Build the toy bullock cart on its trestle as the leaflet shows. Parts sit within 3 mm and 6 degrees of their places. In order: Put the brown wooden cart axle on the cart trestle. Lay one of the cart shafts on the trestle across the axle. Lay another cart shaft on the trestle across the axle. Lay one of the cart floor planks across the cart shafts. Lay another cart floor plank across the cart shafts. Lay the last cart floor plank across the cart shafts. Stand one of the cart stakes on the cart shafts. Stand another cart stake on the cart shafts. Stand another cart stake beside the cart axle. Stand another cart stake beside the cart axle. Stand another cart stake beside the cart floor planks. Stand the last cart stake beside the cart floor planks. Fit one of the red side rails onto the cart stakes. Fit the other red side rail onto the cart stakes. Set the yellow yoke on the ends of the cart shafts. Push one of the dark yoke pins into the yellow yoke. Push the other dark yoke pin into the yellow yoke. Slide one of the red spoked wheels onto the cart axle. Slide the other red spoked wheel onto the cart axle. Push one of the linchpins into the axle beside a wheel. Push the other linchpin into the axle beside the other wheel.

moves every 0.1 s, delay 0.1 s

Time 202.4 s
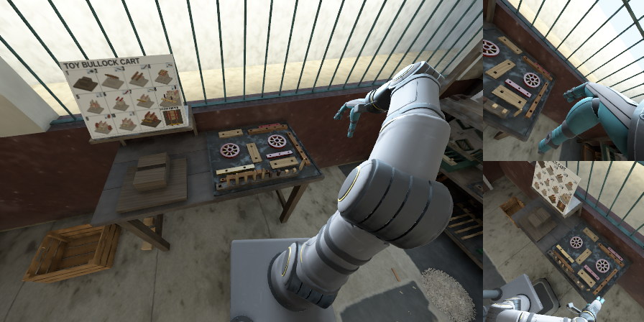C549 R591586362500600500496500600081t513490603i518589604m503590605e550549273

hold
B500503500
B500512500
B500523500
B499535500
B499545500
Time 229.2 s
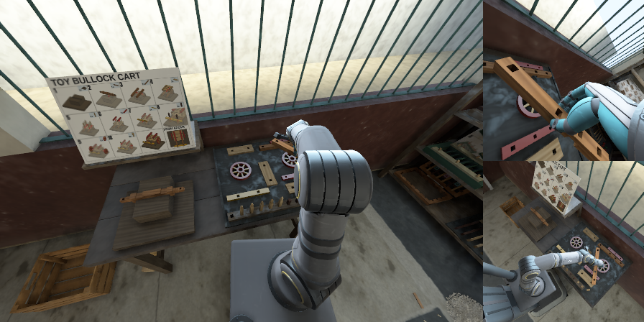C550 R560630374502600502565497576019t513522605i517554606m503555605e531550283

R447494487500478500500
R448495487500477500500
R450495487500477500500
R451495486500477500500
R451495486500477500500
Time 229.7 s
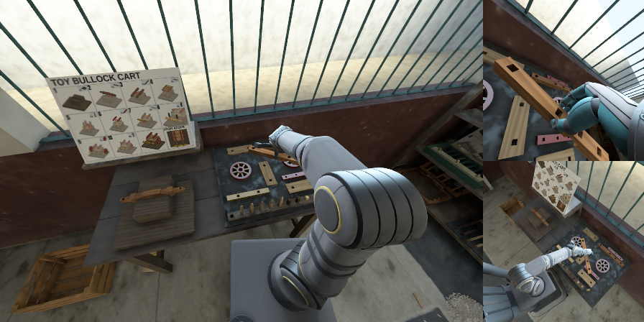C550 R538627369503600503538496593019t513522605i517554606m503555605e536547272

R452496486500477500500
R452497486500478500500
R453497486500478500500
R453497486500477500500
R454497485501477500500
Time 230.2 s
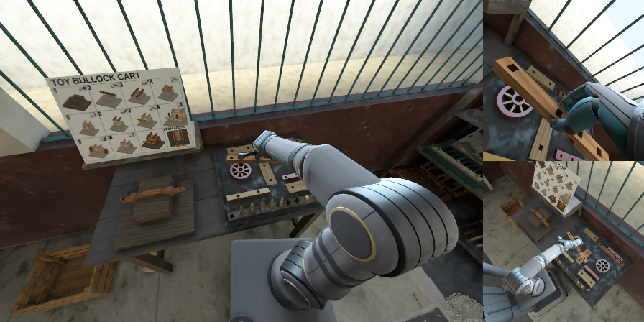C550 R514625362502600504500496600019t513522605i517554606m503555605e539546267

R453498484501477501500
R454499484500478501500
R454499484500478501500
R454499484500477500500
R454499483501477500500
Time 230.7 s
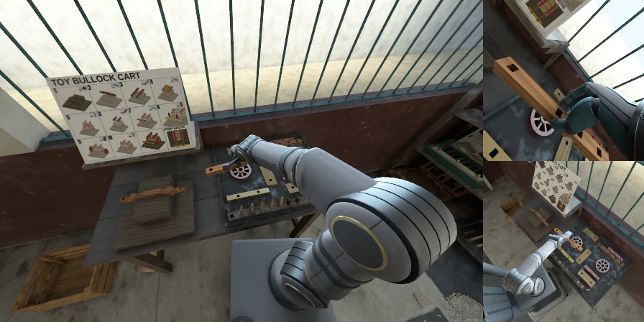C550 R495625356500600506468495595019t513522605i517554606m503555605e539546266

R454500482501477500500
R454500482501478501500
R454501482500478501500
R454501481500477501500
R454502481500477501500
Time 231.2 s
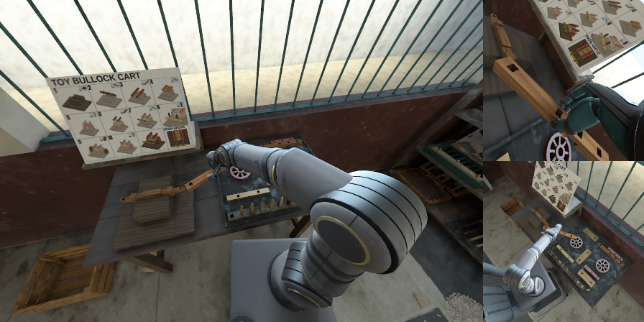C550 R474625348498600507438494578019t513522605i517554606m503555605e534546269

R453502480501477501500
R453503479501477501500
R452503478500477501500
R451503478500477501500
R450503477500477501500
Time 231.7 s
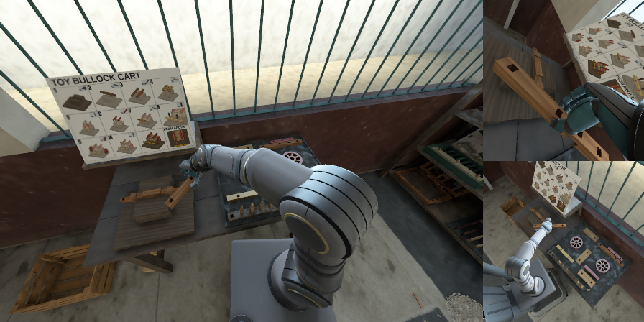C550 R450627338495600506413493548019t513522605i517554606m503555605e525548272

R449504476500477501500e472510509
R448504476500477501500
R446504475500477501500
R445504475500478501500
R444505474500478502500
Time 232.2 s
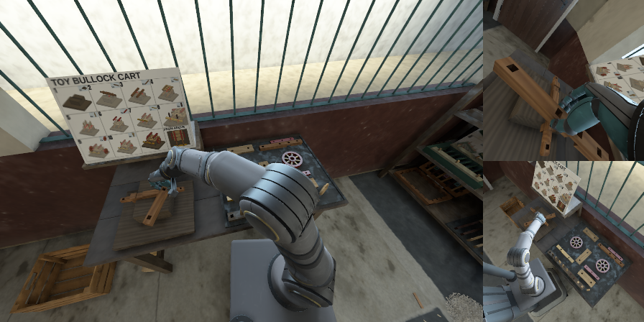C550 R426629327493600505401492514019t513522605i517554606m503555605e512553277

R443506474500479502500
R447509475500481502500
R453513478500483501500
R468519485500486501500
R482523493500490501500
